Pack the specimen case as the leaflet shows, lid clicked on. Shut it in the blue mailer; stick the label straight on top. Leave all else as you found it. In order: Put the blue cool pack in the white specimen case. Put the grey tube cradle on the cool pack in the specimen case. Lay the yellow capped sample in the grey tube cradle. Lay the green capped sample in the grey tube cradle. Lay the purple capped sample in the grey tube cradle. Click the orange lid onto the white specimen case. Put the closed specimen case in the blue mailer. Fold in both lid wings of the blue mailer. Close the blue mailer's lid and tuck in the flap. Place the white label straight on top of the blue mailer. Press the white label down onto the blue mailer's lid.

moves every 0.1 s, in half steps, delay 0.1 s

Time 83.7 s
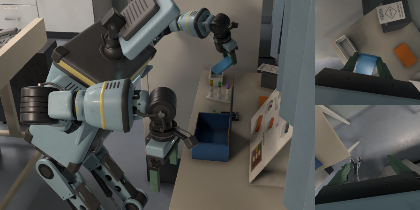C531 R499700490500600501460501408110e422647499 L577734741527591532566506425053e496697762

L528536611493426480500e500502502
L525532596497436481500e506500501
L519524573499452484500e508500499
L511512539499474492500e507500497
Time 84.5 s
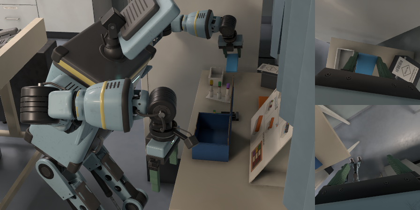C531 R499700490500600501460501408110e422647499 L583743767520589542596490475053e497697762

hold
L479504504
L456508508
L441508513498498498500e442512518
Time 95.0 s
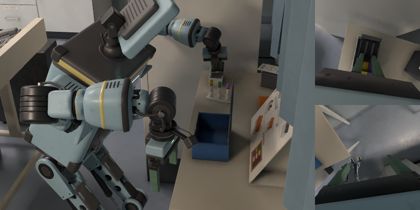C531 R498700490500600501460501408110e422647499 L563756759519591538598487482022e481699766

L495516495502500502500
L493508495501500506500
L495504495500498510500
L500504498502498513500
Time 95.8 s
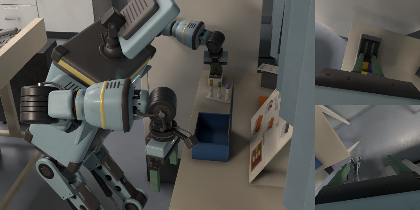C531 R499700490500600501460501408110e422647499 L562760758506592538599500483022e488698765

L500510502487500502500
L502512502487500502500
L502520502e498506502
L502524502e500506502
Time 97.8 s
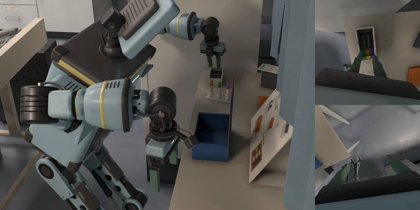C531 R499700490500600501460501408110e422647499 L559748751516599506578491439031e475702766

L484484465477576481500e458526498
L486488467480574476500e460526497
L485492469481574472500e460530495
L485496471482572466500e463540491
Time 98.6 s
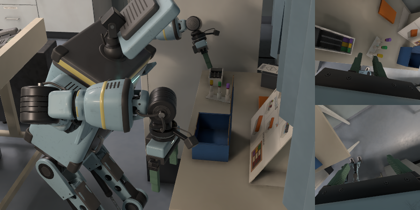C531 R499700490500600501460501408110e422647499 L552744737535580452472460413031e457719762

L488506475491556441500e467544480
L488510475494552436500e462520485
L489512473496544434500e464510487
L496514469498534443500e477510490
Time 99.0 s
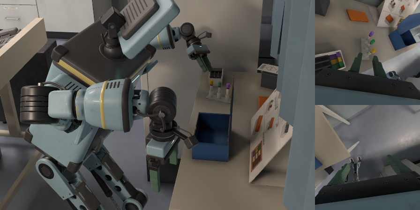C531 R499700490500600501460501408110e422647499 L550746731543559432426479436031e450725758

L502516468500524457500e489508494
L504512480500512476500e496504497
L501504494499504492500e500498500
L500500500
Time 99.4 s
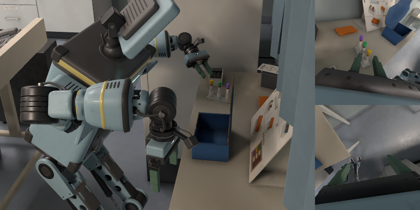C531 R499700490500600501460501408110e422647499 L550748726546547424415500448031e448726758

hold
hold
hold
L506508481e507486507
L513518462e508478512
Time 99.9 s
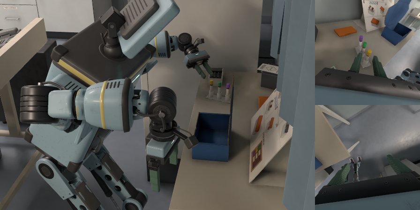C531 R499700490500600501460501408110e422647499 L550749726546546424415500448031e449725758

L516522460502500502500
L516518470
L509510483
hold
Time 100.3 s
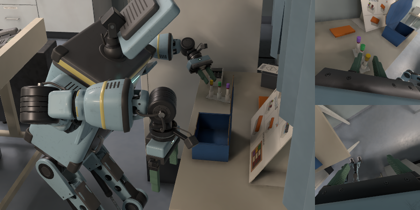C531 R499700490500600501460501408110e422647499 L553753718545547424414500448031e451723760

hold
L500500500500500500481
L500500500
hold
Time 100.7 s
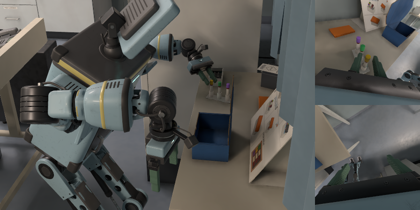C531 R499700490500600501460501408110e422647499 L553753718545547425414500448020e451723760

hold
hold
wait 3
L500466500
L501432504504500499500
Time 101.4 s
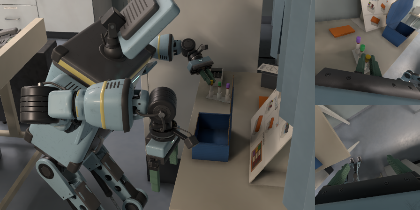C531 R499700490500600501460500408110e422647499 L553750718546547425414500448014e451722760

L508428524525506498500
L516442546547512501500
L522466555558516503500
L522488557562520505500e558446517
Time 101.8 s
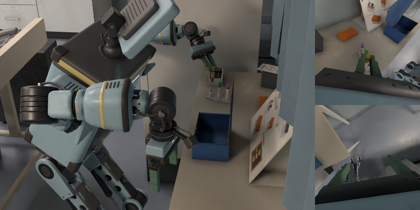C531 R499700490500600501460501408110e422647499 L556737726540568439411514457014e458709765

L516504554564522508500
L514512554563524512500
L511522553562528516500
L511528553560530517500
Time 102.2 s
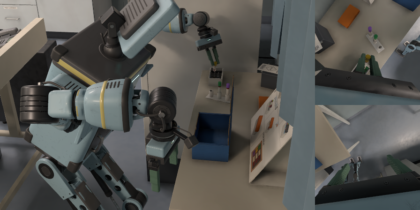C531 R499700490500600501460501408110e422647499 L559739738524593471403520483014e471699766

L508540556558532519500
L506552558555532522500
L505554552547526521500e546494494
L503550539536518517500
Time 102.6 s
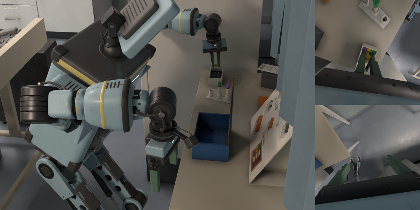C531 R499700490500600501460501408110e422647499 L561749750506600507401505511014e483695765

L500530522519510510500
hold
hold
hold
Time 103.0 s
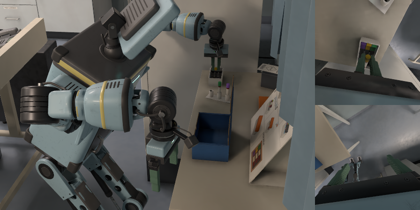C531 R499700490500600501460501408110e422647499 L561753753502599515401500516014e486695765

hold
L500524498513500498500
L501546496525500497500
L501548496519500497500
L500536498509500498500
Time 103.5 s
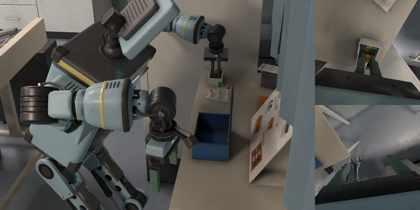C531 R499700490500600501460501408110e422647499 L561759753504597526401500516014e488694764

L500518500
L500506500500500500507
hold
hold
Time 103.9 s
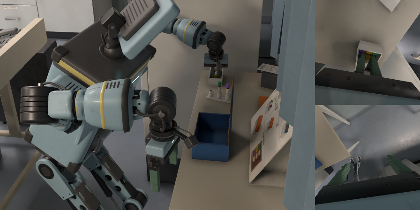C531 R499700490500600501460501408110e422647499 L561763752505596528401500516021e489694764

hold
hold
hold
hold
hold
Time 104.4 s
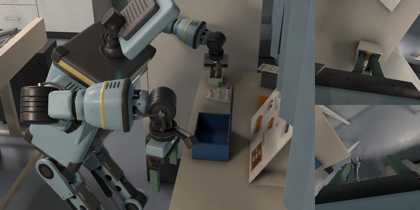C531 R499700490500600501460501408110e422647499 L561763752505596528401500516021e489694764

L502470490493496495500
L502442480480490488510
L502444468465482481500e458512508
L504460456451476477500e448518509
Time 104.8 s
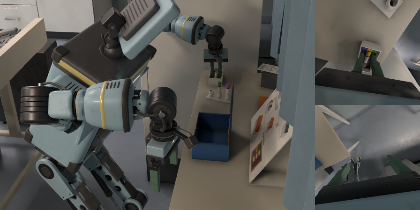C531 R499700490500600501460501408110e422647499 L562754748511598514401510508031e483695765

L505474450442474475500
L503482452439476477500
L499484453439476480500
L494488454438478484500e445538500
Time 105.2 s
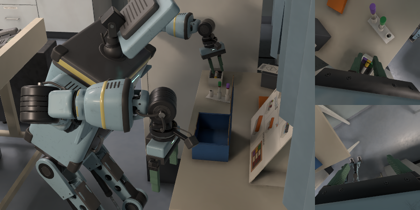C531 R499700490500600501460501408110e422647499 L562749738529592475405525481031e471699766

L490490457435478488500
L485490459434480492500
L481490462434482496500
L478492463435484498500e454560483
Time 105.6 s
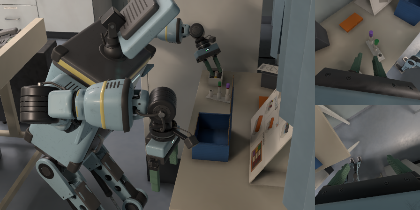C531 R499700490500600501460501408110e422647499 L559747729541568440411515456031e459709765

L485498463447488500500e471560482
L495504462459492501500e484542487
L500504476478496500500e495522493
hold
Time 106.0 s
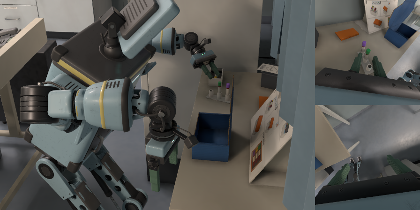C531 R499700490500600501460501408110e422647499 L557748721546547425415500448031e455718762

hold
hold
hold
L512510482500502500500
L523522466
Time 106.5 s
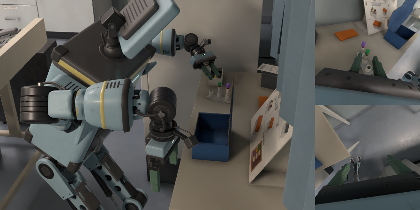C531 R499700490500600501460501408110e422647499 L558748720546547425415500448031e456719762

L523524462500502500500
L518518469
L510510481
hold
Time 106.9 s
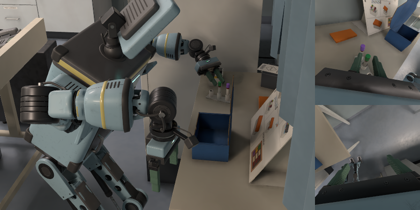C531 R499700490500600501460501408110e422647499 L562752713545547424414500449031e461719763

hold
L500500500500500500482
hold
hold
hold
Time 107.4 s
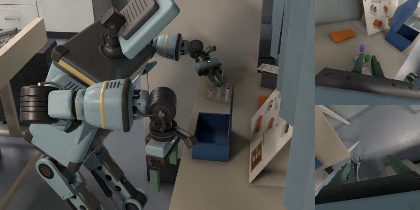C531 R499700490500600501460501408110e422647499 L562753713545547424414500449014e461719763

hold
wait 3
L500464500
L499432504504502501500
L495428517524508500500
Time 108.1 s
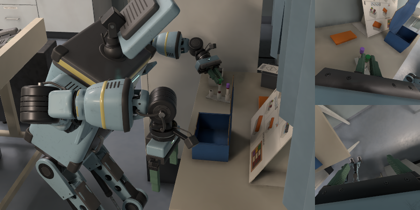C531 R499700490500600501460501408110e422647499 L562745714545548425414501449014e461716763

L491442535546512503500e516444513
L490468545558516505500e524450511
L489490549562522505500
L488506553562526507500
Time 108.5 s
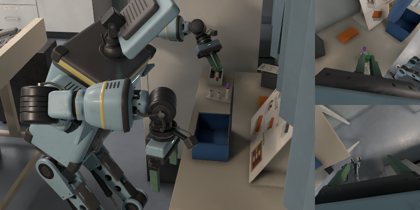C531 R499700490500600501460501408110e422647499 L560737723535576445408516464014e465705766

L489516557561526509500
L488526563561528511500
L489534571560530515500
L492544578558532519500
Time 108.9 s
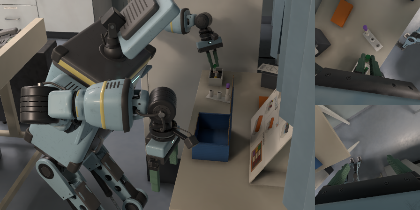C531 R499700490500600501460501408110e422647499 L557742737519596479402517492014e473697766

L496552579555530520500e541482497
L497550571547526519500e537492497
L498542557536520517500
L498526530521510510500
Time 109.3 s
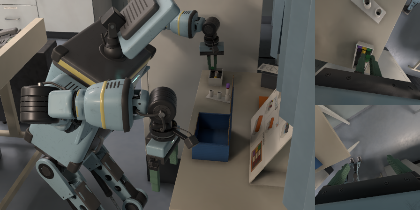C531 R499700490500600501460500408110e422647499 L557752752503599512401502516014e480694766

L500510510
hold
hold
hold
L502516500496500499500
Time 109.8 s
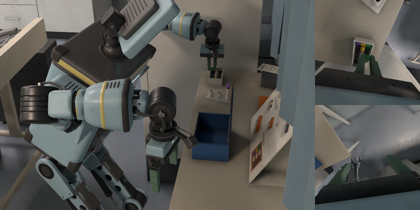C531 R499700490500600501460501408110e422647499 L557753753502599515401500517014e481694766

L504530503492498501500
L501532504
L500524502
L500512498498500500500
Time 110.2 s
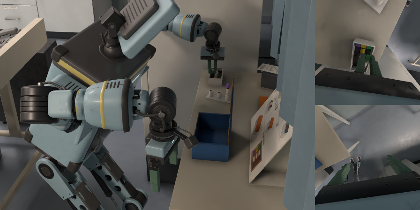C531 R499700490500600501460501408110e422647499 L557759754502599511401500516014e482694766

L500504498498500500510
hold
hold
hold
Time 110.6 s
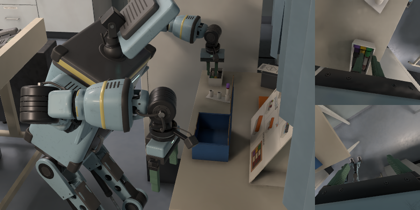C531 R499700490500600501460501408110e422647499 L557760753502599510401500516024e482694766

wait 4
L504474489491494494500
L507452473478486488507
L508460455461476483500e467516504
L513480441447468478500e461526503
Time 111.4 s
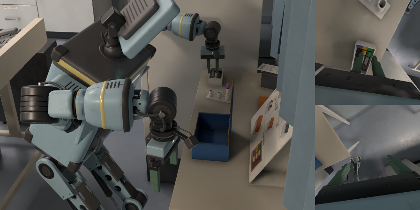C531 R499700490500600501460501408110e422647499 L558753749508600499401508508031e477695766

L516488438439466478500
L514486437436468482500
L514484437435468486500
L514484437433470490500e464542495
